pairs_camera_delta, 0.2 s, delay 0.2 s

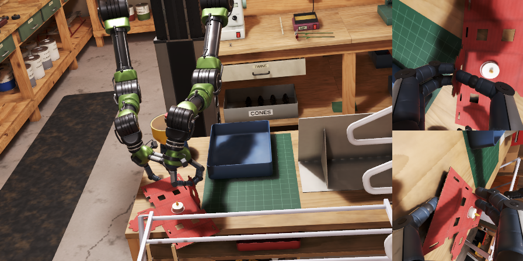R -105 164 1888, 77 63 -7, 43 -60 -67, 60, tips 0 -39 145, 12 38 147, -12 38 147. L -10 184 1742, 45 83 31, -85 51 -12, 0, tips 0 4 127, 12 -10 128, -12 -7 130. Base. Camera 1078, -13 -87 -48

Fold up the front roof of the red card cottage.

R: position x=+3 y=+1 z=-7 rotation rx=-0.3 ry=-0.7 rz=+0.1 grip=+1 thumb thumb_x=+0 thumb_y=+0 thumb_z=+0 index index_x=+0 index_y=+0 index_z=+0 middle middle_x=+0 middle_y=+0 middle_z=+1 | L: position x=-2 y=+2 z=+9 rotation rx=-6.0 ry=+0.6 rz=-2.5 thumb thumb_x=+0 thumb_y=-9 thumb_z=-5 index index_x=+0 index_y=+9 index_z=-6 middle middle_x=+0 middle_y=+13 middle_z=-8 | base forward=+0 left=+0 turn_left=+0.0
